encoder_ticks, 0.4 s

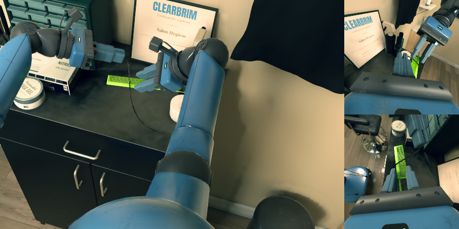R joints -4 45 51 47 -89 79, 692 -13 175, 4 73 -68, 95 19 26, 26. L joints 4 35 63 66 -72 106, 726 62 211, 41 -85 -34, -90 -44 0, 2. Torso joints 845. Camera 14 -237 935, 61 12 -78, 28 -96 6
2005,2564,2626,2577,1035,2944,26,2089,2441,2769,2798,1228,3254,2,845

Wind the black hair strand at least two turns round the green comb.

2005,2560,2635,2577,1032,2947,0,2092,2448,2611,2851,1282,3104,6,845
